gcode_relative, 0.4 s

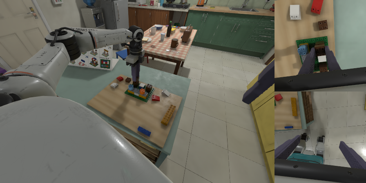R 363 -84 370, 0 0 -100, 0 -100 0, 128. L 536 420 85, 0 0 -100, 97 22 0, 31. Base. Head 41 45. Camera 131 53 511, 53 46 -71, 66 -75 0

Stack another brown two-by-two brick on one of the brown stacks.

T2 G91 G1 X0.7 Y0.2 Z-6.9 A0.0 B0.0 C0.0 S19.6
